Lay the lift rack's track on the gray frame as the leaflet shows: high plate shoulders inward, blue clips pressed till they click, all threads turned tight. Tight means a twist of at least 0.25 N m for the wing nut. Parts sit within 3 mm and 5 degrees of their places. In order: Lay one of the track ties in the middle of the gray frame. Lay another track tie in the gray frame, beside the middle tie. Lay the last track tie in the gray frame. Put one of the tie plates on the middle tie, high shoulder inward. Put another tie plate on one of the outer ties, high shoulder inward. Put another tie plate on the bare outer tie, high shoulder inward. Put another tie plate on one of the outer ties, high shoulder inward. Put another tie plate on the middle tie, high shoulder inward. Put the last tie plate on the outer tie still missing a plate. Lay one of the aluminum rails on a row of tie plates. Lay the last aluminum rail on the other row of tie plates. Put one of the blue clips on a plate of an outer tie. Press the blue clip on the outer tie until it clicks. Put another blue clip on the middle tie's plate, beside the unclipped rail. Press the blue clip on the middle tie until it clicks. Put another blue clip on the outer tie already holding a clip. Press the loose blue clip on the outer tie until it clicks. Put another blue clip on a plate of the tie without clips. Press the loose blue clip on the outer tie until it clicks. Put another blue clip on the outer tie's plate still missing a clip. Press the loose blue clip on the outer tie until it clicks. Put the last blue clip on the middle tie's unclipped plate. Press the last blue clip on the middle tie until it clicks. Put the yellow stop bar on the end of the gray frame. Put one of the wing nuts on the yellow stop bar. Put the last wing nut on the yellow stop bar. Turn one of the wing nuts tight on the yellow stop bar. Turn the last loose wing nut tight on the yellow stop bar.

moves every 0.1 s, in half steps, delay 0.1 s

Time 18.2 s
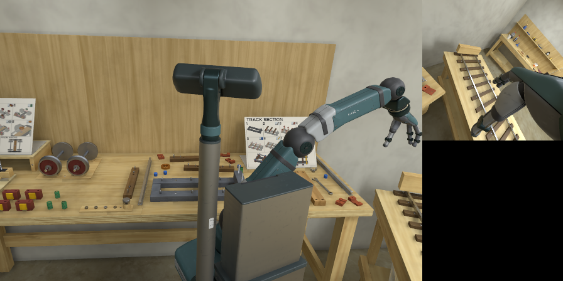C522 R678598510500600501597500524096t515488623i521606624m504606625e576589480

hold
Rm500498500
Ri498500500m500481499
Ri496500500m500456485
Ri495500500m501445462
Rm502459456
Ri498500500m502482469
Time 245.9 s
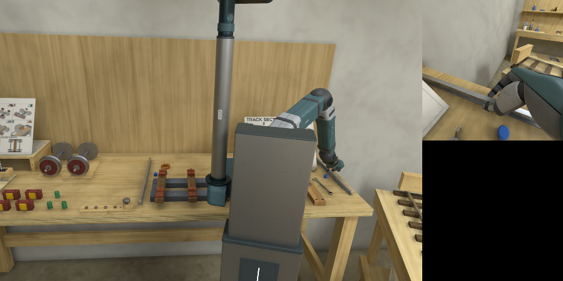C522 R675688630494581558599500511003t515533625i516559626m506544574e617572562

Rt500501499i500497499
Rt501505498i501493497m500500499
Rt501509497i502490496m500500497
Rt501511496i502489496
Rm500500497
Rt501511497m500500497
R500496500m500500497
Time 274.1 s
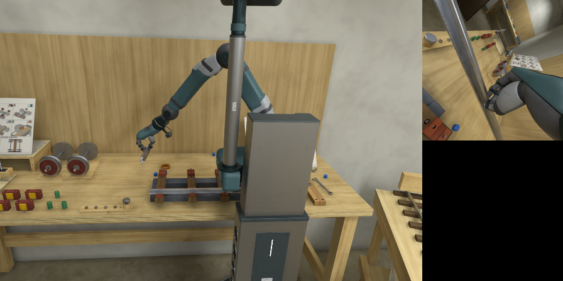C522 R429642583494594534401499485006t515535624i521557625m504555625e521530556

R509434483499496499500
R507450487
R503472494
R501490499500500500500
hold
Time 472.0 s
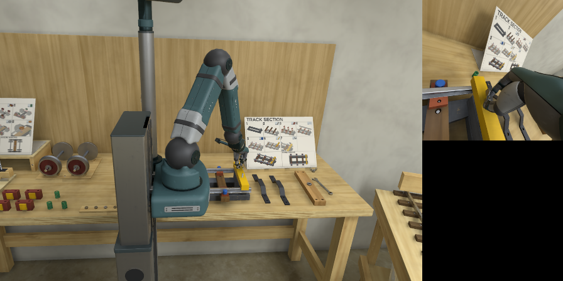C522 R542663587495599511565495576006t515534624i515564626m507545564e508534524

hold
Rt500497500i500501500m500500502
hold
Rm500499507
Rm500499504
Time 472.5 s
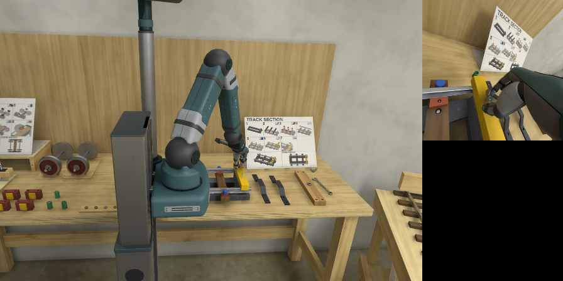C522 R542663587495599511565495576012t515528624i515567625m507545565e508534524

hold
Rt501499500m500500502
R503494503
R507484507m500500502
R511476509499498499500t500497500i500502500m500500502
R514474511m500500502
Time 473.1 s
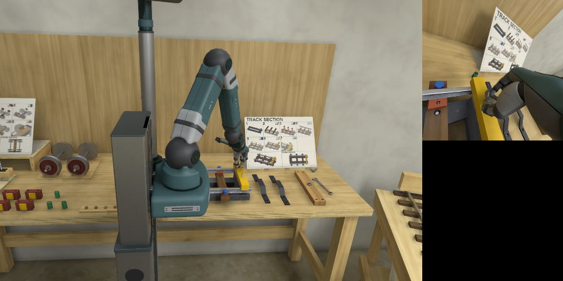C522 R542662587495599511565495576013t515527624i515567625m507543571e508533523

R514478514499498499500m500500502
R517484517497496497500m500500502
R520492520497496497500
R523500520497496497500
R523504520497496497500
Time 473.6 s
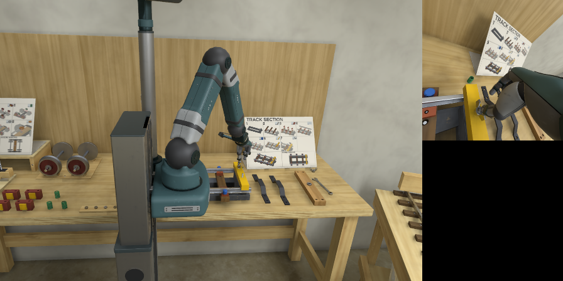C522 R546657591496600509562495578016t515525624i515569625m507543574e507532522

R523506520497496497500
R527512524497496497500
R532518530497496494500
R539528537497494494500
R549534544496492493500
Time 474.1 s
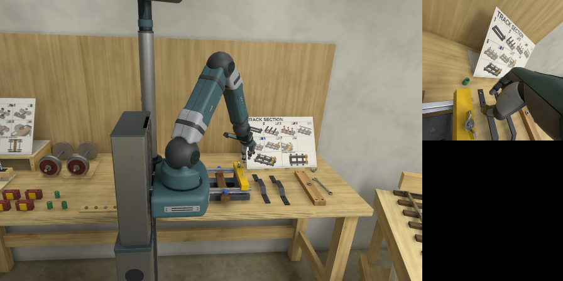C522 R553660598499600506559496580017t515525624i515569625m507543574e511537526

R559540551493490493500
R568544554493490490500
R569544553493490490500
R566542550494490491500
R556536543496492493500
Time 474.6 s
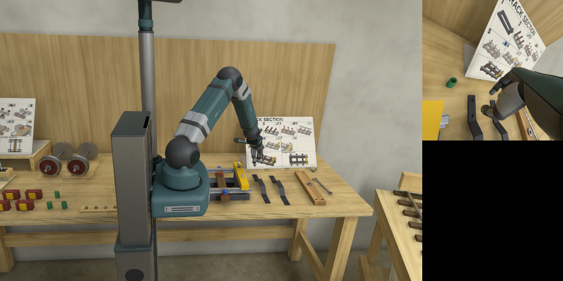C522 R569670611506600500552497585017t515525624i515569625m507543574e521552537

R544528533497494494500
R528516520499496496500
R513506507
hold
hold
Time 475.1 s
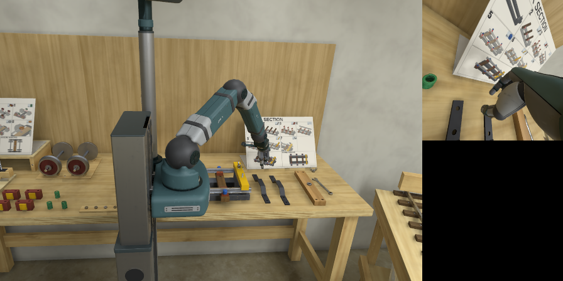C522 R579677618510599497548498588017t515525624i515569625m507543574e526563542

hold
B507500500
B518500500
B532500500
B544500500
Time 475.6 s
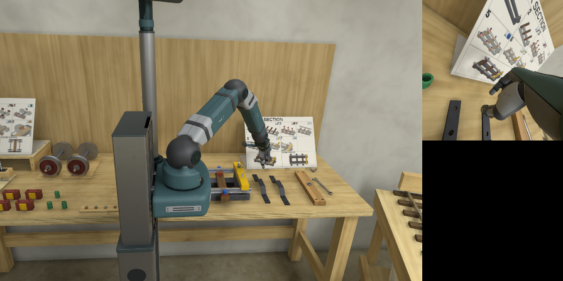C522 R581676618511599497548498588017t515525624i515569625m507543574e529563542

B554500500
B560500501
B564500501
B565500500
B563500500
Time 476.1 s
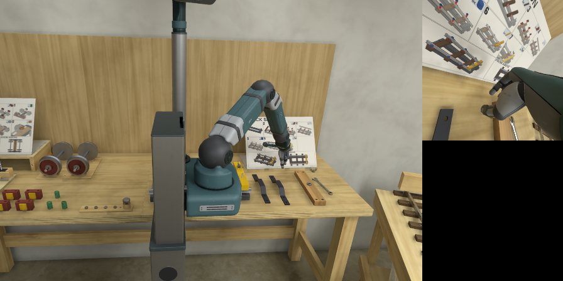C522 R610677621510599497548498588017t515525624i515569625m507543574e557563545

B557500500
B550500500
B540500500
B528500500
R499498499 B515500500
